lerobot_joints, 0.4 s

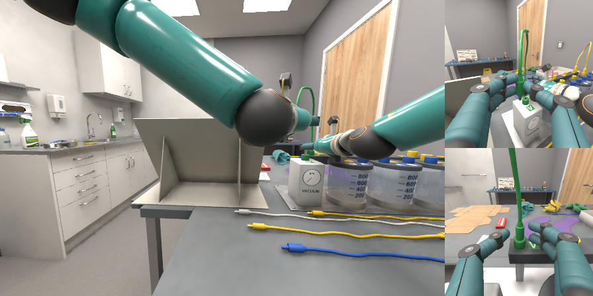R joints 101 40 -117 65 -14 -33 -131, 800 -163 167, 97 17 -17, 18 -98 5, 30, tips 0 -24 145, 12 23 147, -12 24 146. L joints 112 33 -110 102 -6 -70 -144, 622 -63 255, 94 -35 2, -35 -94 -6, 7, tips 0 14 144, 12 -9 146, -12 -10 146. Torso joints 477. Base. Camera 198 22 240, 96 24 -14, 24 -97 0
{"right_j1.pos": 100.5, "right_j2.pos": 40.5, "right_j3.pos": -117.3, "right_j4.pos": 64.5, "right_j5.pos": -13.8, "right_j6.pos": -32.7, "right_j7.pos": -131.1, "right_grip.pos": 24, "right_thumb_x.pos": 0.0, "right_thumb_y.pos": -23.6, "right_thumb_z.pos": 145.4, "right_index_x.pos": 11.5, "right_index_y.pos": 23.2, "right_index_z.pos": 146.6, "right_middle_x.pos": -11.5, "right_middle_y.pos": 24.2, "right_middle_z.pos": 146.2, "left_j1.pos": 112.2, "left_j2.pos": 33.1, "left_j3.pos": -110.3, "left_j4.pos": 101.7, "left_j5.pos": -6.1, "left_j6.pos": -69.6, "left_j7.pos": -144.4, "left_grip.pos": 5, "left_thumb_x.pos": 0.0, "left_thumb_y.pos": 14.5, "left_thumb_z.pos": 143.9, "left_index_x.pos": 11.5, "left_index_y.pos": -8.8, "left_index_z.pos": 145.7, "left_middle_x.pos": -11.5, "left_middle_y.pos": -9.9, "left_middle_z.pos": 145.6, "t1.pos": 476.8, "forward.pos": 0.0, "left.pos": 0.0, "turn_left.pos": 0.0}

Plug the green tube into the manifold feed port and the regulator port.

{"right_j1.pos": 104.0, "right_j2.pos": 46.7, "right_j3.pos": -118.8, "right_j4.pos": 76.3, "right_j5.pos": -12.2, "right_j6.pos": -37.2, "right_j7.pos": -133.2, "right_grip.pos": 24, "right_thumb_x.pos": 0.0, "right_thumb_y.pos": -24.4, "right_thumb_z.pos": 145.3, "right_index_x.pos": 11.5, "right_index_y.pos": 23.1, "right_index_z.pos": 146.6, "right_middle_x.pos": -11.5, "right_middle_y.pos": 23.7, "right_middle_z.pos": 146.2, "left_j1.pos": 110.7, "left_j2.pos": 28.9, "left_j3.pos": -109.8, "left_j4.pos": 94.2, "left_j5.pos": -6.0, "left_j6.pos": -66.5, "left_j7.pos": -144.1, "left_grip.pos": 0, "left_thumb_x.pos": 0.0, "left_thumb_y.pos": -12.4, "left_thumb_z.pos": 129.6, "left_index_x.pos": 11.5, "left_index_y.pos": 11.3, "left_index_z.pos": 135.7, "left_middle_x.pos": -11.5, "left_middle_y.pos": 10.2, "left_middle_z.pos": 135.7, "t1.pos": 476.8, "forward.pos": -0.1, "left.pos": 0.0, "turn_left.pos": 0.0}
